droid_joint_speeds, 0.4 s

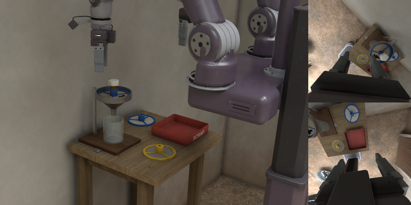R joints 11 10 13 118 0 39 -11, 376 -248 377, 0 0 -100, 0 -100 0, 94. L joints -8 30 11 93 -1 45 -141, 485 133 340, 0 1 -100, 52 -86 -1, 62. Torso joints 835. Base. Camera -432 1190 746, 52 -78 -36, -82 -57 4

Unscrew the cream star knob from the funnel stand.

[0.01, 0.01, 0.00, -0.01, 0.00, 0.00, -0.01, 0.00, -0.44, 0.47, -0.12, -0.56, -0.01, 0.21, -0.91, 0.34, 0.000, 0.000, 0.000, 0.000]
